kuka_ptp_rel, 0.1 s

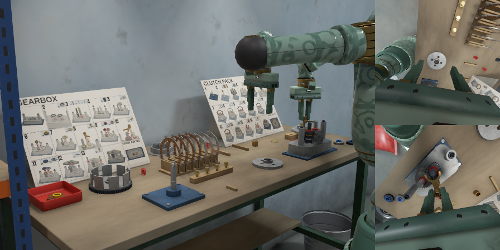R joints 94 22 -105 106 112 -90 140, 408 -57 139, -2 0 -100, 49 87 0, 17. L joints 86 64 -81 128 123 -113 9, 377 267 217, 1 0 -100, 100 -2 1, 67. Torso joints 357. Base. Camera -477 1364 466, 72 -65 -22, -67 -74 0

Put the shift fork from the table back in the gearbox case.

R: PTP_REL {A1 -1.21, A2 0.06, A3 -0.16, A4 -0.38, A5 -1.69, A6 0.87, A7 -0.40}
R: GRIP(0.0)
L: PTP_REL {A1 0.01, A2 -0.06, A3 -0.01, A4 -0.05, A5 0.01, A6 -0.02, A7 0.02}
